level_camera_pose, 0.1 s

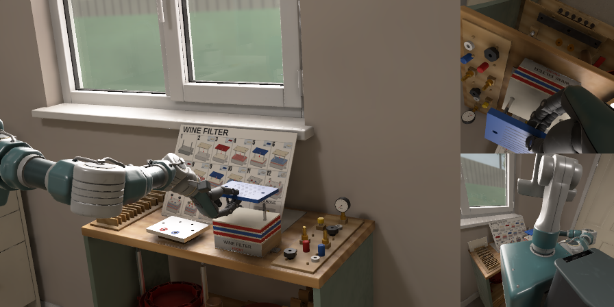R -27 541 1479, 75 6 66, -5 100 -3, 5, tips 15 37 125, 23 57 125, 6 57 125, -10 43 56, -22 42 51. Base. Camera 701, -2 27 96, 100 7 0
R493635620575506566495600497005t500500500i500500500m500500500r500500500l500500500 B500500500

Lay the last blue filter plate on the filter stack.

R493635620575505566495600498000t501518493i499492498m499491496
